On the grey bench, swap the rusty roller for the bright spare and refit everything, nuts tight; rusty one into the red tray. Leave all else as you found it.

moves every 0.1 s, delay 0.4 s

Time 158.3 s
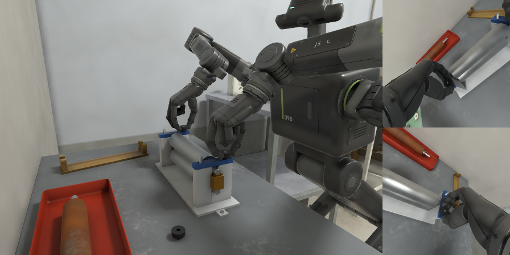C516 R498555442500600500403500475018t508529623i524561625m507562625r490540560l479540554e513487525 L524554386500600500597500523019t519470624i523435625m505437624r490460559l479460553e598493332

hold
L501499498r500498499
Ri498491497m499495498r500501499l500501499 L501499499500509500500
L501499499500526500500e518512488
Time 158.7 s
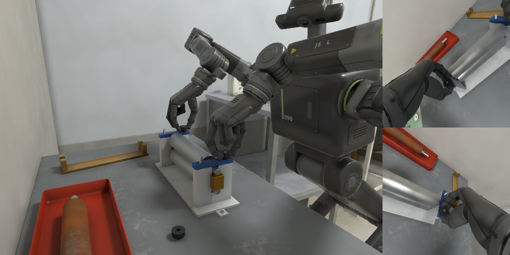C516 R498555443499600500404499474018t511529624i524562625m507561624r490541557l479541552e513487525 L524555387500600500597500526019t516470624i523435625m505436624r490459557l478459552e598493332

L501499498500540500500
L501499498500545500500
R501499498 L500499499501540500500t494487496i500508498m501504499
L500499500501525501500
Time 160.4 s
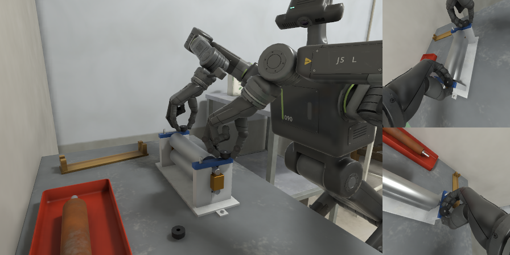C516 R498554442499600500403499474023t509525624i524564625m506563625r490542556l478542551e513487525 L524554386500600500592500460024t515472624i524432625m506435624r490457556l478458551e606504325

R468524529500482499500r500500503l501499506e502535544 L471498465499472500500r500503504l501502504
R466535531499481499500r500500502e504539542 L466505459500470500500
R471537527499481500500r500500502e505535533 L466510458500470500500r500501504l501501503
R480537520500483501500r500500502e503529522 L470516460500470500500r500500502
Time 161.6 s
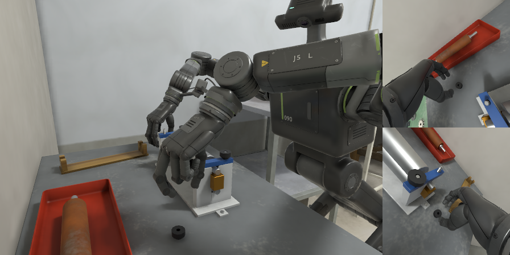C516 R479572458501600500427501432037t515521624i523572625m506573625r490540565l479539559e516509550 L500559357500600501589500546036t515478624i524428625m506428625r490460566l478461560e591500332

L501502500
hold
hold
L501499500
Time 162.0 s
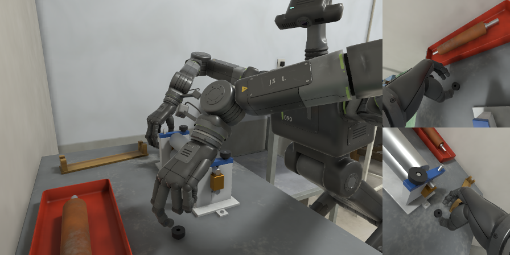C516 R479574458500600500427500432037t515521624i523572625m506573625r490540566l479539559e516509550 L497573354500600500573500568036t515478624i524428625m506428625r490460566l478461560e584502334

hold
hold
hold
R502498501 L501498501
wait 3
R502503500500499500500 L502503501500499501500
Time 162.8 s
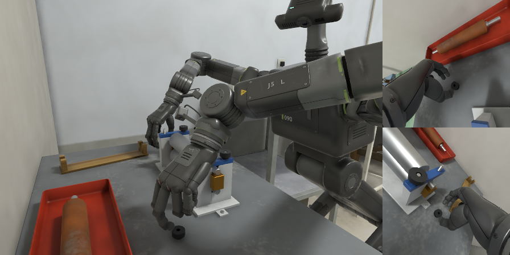C516 R479574458500600500427500432037t515521624i523572625m506573625r490540566l479539559e516509550 L497574354500600500573500568036t515478624i524428625m506428625r490460566l478461560e583502334

R503508501 L502509503
R503515501 L502515503
R502517501 L500517502
R501516500 L501515501
R501511500 L501512500
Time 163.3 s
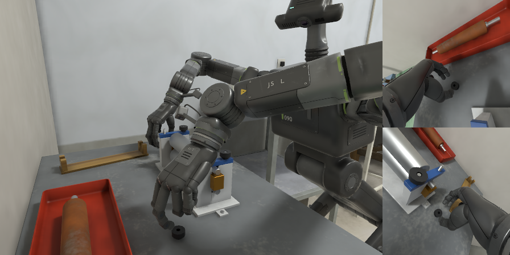C516 R479574459500600500427500431037t515521624i523572625m506573625r490540566l479539559e516509551 L497574354500600500573500568036t515478624i524428625m506428625r490460566l478461560e583502334

R501505500
L501501500
hold
R501499500
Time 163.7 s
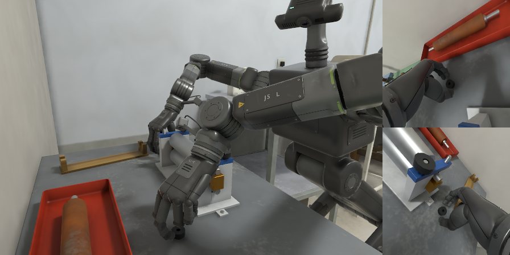C516 R480580459500600500428500431037t515521624i523572625m506573625r490540566l479539559e515512550 L497580355500600500573500569036t515478624i524428625m506428625r490460566l478461560e581506334

Rt500501500i500498500m501498500 Lt500498500i500502500m500502500
Rt500507500i500493500m501493500 Lt500493500i500508500m500508500
R501499500t500511500i500490500m500489500 Lt500498500i500503500m500502500
Rt500500501i500501500m499500500 Lt500495500i499502500m500502500r500499499l500500499
Rt501504499i500498499m500499499r500500499l500501499 Lt500500501i500502500m500502500r500499500l501500500
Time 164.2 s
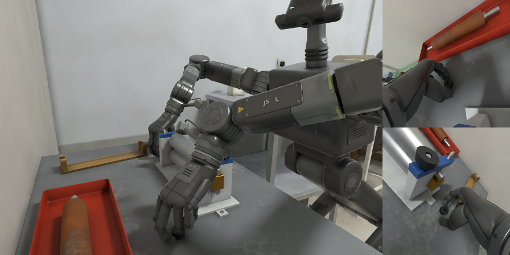C516 R480582459500600500427500431037t515521624i523572625m506573625r490540566l479539559e514512550 L498582355499600500573500569036t515478624i524428625m506428625r490460566l478461560e581507334

Rt501508498i500497499m500497499r500500497l500500498 Lt500497500i500504500m500505500r500500501
Rt501512497i499493499m500494499l501500497 Lt500496500i500504500
Rm500495499r500500497l501500497 Lt500499500i499500500m501500500
Rr500500497 Lt500495499i499501500m500501499r500500499l500500499
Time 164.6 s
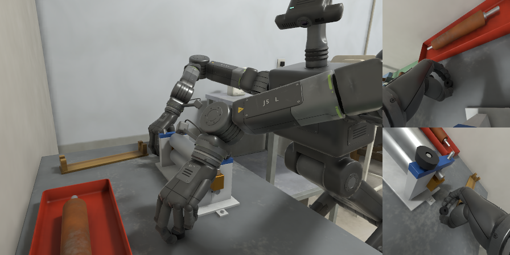C516 R480582459500600500427500431026t515526624i524567625m506567625r490540566l479539559e514512550 L498582355499600500573500569026t515473624i524432625m506432625r490460565l478461559e581507334

Rr500500497l500500498 Lt501491498i499503499m500503499r500500497l500500498
Ri500495499r500500497l500500498 Lt501489497i500505498m500505498l500500497
Rl500500498 Li500506498r500500497
Rr500501497l500501498 Lt500490498m500506498r500500497l501500497
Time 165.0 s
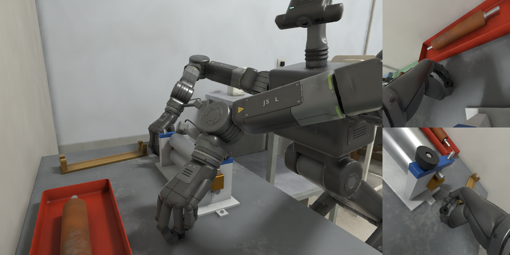C516 R480582459500600500427500431021t515530623i523565625m506565625r490540563l479539556e514512550 L498582355499600500573500569022t515472625i524435625m506435625r490460566l479461560e581507334

Lt500490497i499506499r500500497
Lr500500497l501499498
Rr499501499l500501499 Lt501489497r500500497l500500498
R501498500
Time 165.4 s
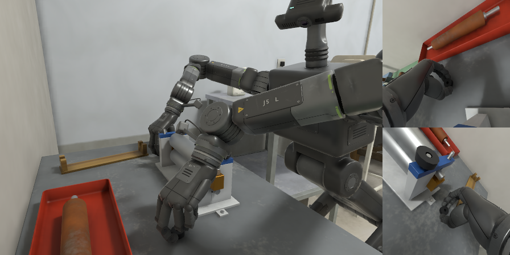C516 R480582459500600500427500431020t515530624i524564625m506565625r490540559l479539554e514512550 L498582355499600500573500569020t515470624i524435625m506435625r490460563l479461557e581507334

R501493500 L501494500r500499498l500500498
R501485500499499501500i499494498m500495498r500501499l500501499 L501488500499499500500
R501473499499497501500e504498503 L501478501499497500500e501487504
R502462497500494500500e505485501 L502470502500494500500r499499499l500499499e501483507
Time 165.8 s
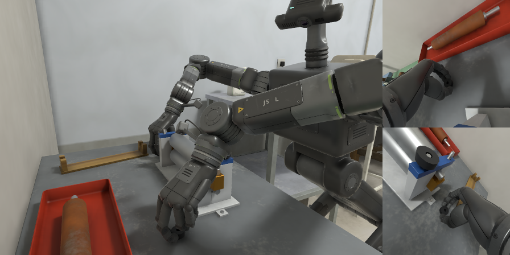C516 R480582459500600500427500431020t515530624i524564625m506565625r490541557l479541552e514512550 L498582355499600500573500569020t515471624i524436625m506436625r490460559l479460554e581507334

R502450490500491500500e504477495 L504459506500490500500e500478509
R504444481500489500500e501474488 L506452511500487500500e498475512
R506446470500488500500e494475478 L510450520500485500500r500499499l500499499e496474517
R507452461500487500500 L514453527500484500500e494473520
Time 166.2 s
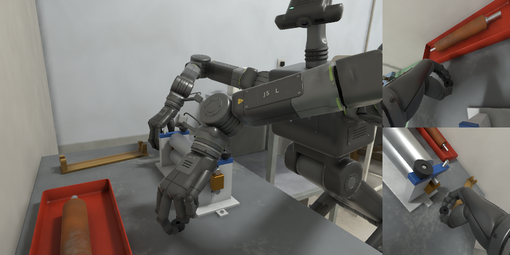C516 R480575459500600499429499429020t515529624i524564625m506565624r490542556l478542551e516512552 L498576355499600500571501571020t515471624i524436625m506436625r491459558l479460552e581504335

R508464456500487500500 L518461535500484499500e492475522
R508477458500489500500 L520468540500485499500e490476525
R506494473500492500500 L519479539500485499500
R503505488 L516489534500486500500
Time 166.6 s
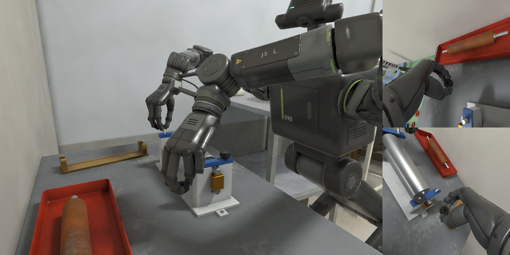C516 R481554450500600499441499419020t515529624i524564625m506564624r490542556l478542551e516502547 L500558361499600500556501583020t515471624i524436625m506436625r490458557l478459551e581495339

R501507498 L510500521501491500500
R501504500 L505506509500496500500
L502507501
R501499500500499500500 L501504499500499499500
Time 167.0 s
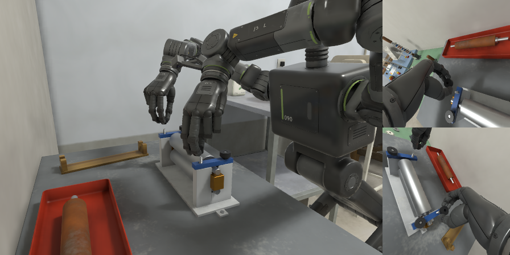C516 R484547435500600500453500411020t515529624i524564625m506564624r490542556l478542551e511495534 L508546376500600499537501593020t515471624i524436625m506436625r490458556l478459551e578485349

hold
L501499500501500500500
hold
hold
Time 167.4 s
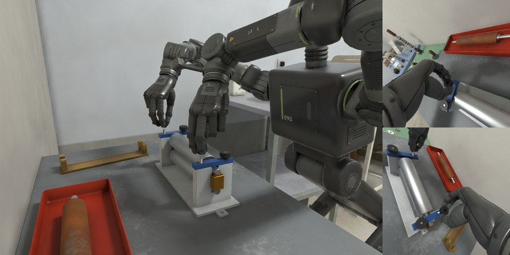C516 R484549435500600500454500411020t515529624i524564625m506564624r490542556l478542551e511496534 L509548380500600499531501595020t515471624i524436625m506436625r490458556l478459551e575484352

R502499499
hold
hold
hold
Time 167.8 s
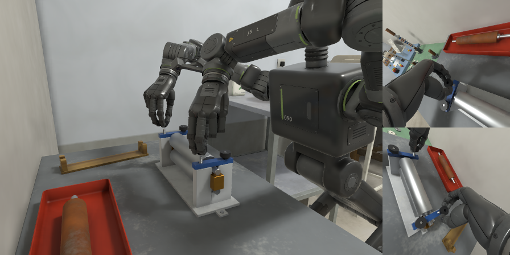C516 R483548435500600500454500411020t515529624i524564625m506564624r490542556l478542551e511497534 L509549380500600500531500595020t515471624i524436625m506436625r490458556l478459551e575484352

R501501500 L501501500
R501504500 L501504500
R501505500 L501505500
R502504500 L501504500
R502503500t502510498i499495499r500501500 L501503500
R502503500 L502502499
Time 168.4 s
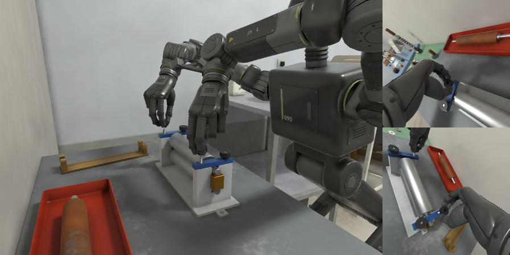C516 R484549435500600500454500411020t515529624i524564625m506564624r490542556l478542551e511497534 L509549380500600500531500595020t515471624i524436625m506436625r490458556l478459551e575485352

L502501499
hold
L501499500
hold
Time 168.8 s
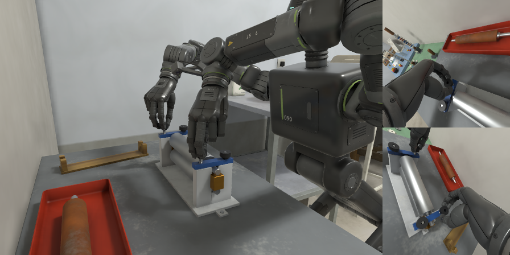C516 R484551435500600500454500411020t515529624i524564625m506564624r490542556l478542551e510498534 L509551380500600500531500595020t515471624i524436625m506436625r490458556l478459551e574486352

L501499500
R501501500 L501501500
R501503500 L501503500
R501504500 L501504499
